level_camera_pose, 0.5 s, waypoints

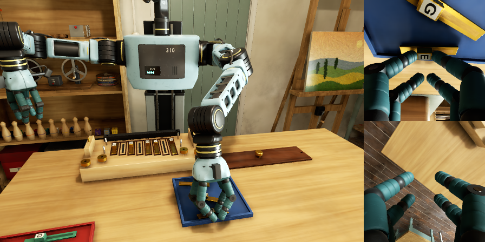R -451 250 606, 0 100 0, 80 0 -60, 27, tips 19 -22 131, 19 22 131, -19 22 131, -19 -22 131. L 79 408 396, 9 93 -36, 97 1 26, 18, tips 19 17 131, 19 -17 131, -19 -8 131, -19 11 131. Base. Camera 442, 0 40 92, 100 -1 0
R387562402500600500580500440027t500500500i500500500m500500500r500500500 L520602349509593464597501526018t500500500i500500500m500500500r500500500 B500500500

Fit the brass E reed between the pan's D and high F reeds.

R387562401500600500580500440027 L520602349509593464597500526000t500489495i500518493m500520490r500480491
